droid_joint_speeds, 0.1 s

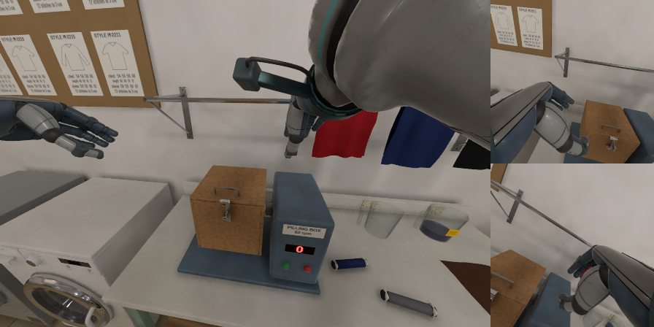R joints 149 44 96 107 -50 -129 123, 432 -119 578, 45 1 -89, 85 -30 42, 41, tips 15 17 122, 21 72 123, 4 74 123, -12 75 120, -28 83 106. L joints 123 73 116 102 -46 -99 99, 458 235 575, 26 -68 -68, -96 -26 -11, 68, tips 15 -7 122, 21 -89 123, 4 -90 123, -12 -91 120, -28 -90 104. Torso joints 785. Camera 142 -8 673, 90 -8 -44, -9 -100 0

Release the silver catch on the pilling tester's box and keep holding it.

[-0.14, -0.27, -0.16, 0.22, -0.42, 0.04, -0.13, 0.67, 0.010, 0.017, -0.020, 0.000, -0.056, -0.010, 0.000, -0.032, -0.010, 0.000, 0.000, 0.000, 0.000, 0.000, 0.000, -0.42, 0.37, 0.00, 0.33, -0.28, 1.02, -1.03, 0.25, 0.000, 0.000, 0.000, 0.000, 0.000, 0.000, 0.000, 0.000, 0.000, 0.000, 0.000, 0.000, 0.000, 0.000, 0.000, -0.001]
